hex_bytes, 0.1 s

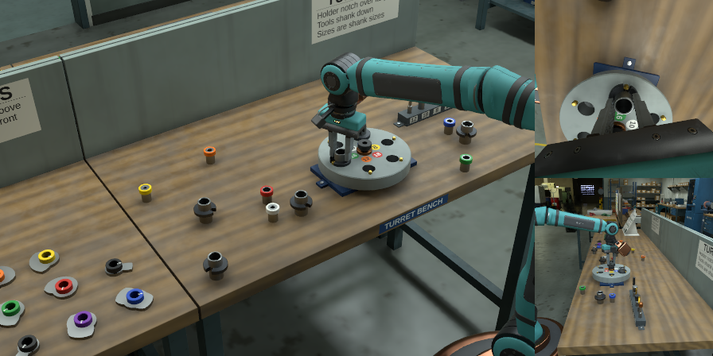R 148 1026 1517, 0 100 1, -84 -1 55, 31. Base. Camera 1102, -2 59 81, 100 3 0

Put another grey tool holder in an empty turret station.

7FF800804800800800900800800800
